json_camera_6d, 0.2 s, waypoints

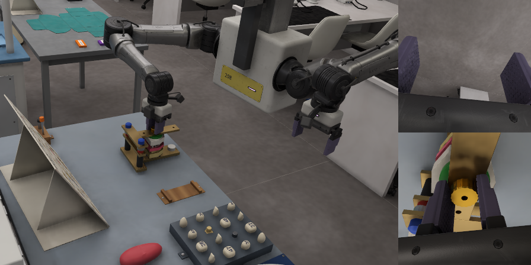R -156 -18 1575, -13 85 51, 77 41 -48, 28. L 308 20 1201, -13 84 52, -67 -46 58, 94. Base. Camera 948, 13 -85 -52
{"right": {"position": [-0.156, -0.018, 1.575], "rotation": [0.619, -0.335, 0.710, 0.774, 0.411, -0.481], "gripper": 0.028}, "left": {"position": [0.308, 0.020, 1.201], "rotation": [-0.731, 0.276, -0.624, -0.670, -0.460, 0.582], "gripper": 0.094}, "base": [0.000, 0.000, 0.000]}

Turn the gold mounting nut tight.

{"right": {"position": [-0.155, -0.014, 1.578], "rotation": [0.829, -0.193, 0.525, 0.545, 0.493, -0.678], "gripper": 0.000}, "left": {"position": [0.308, 0.021, 1.202], "rotation": [-0.732, 0.276, -0.623, -0.670, -0.461, 0.582], "gripper": 0.094}, "base": [0.000, 0.000, 0.000]}
